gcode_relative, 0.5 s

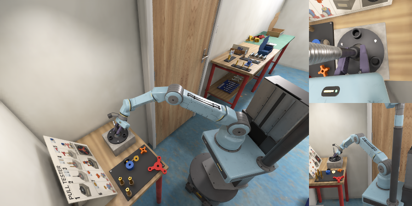R 783 -210 122, 60 42 -68, 58 -82 0, 25. Base. Camera 625 420 870, -14 -74 -66, -98 20 -2

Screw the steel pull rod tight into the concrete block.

G91 G1 X-1.6 Y-0.6 Z-1.9 A0.1 B-0.1 C-10.8 S0.5
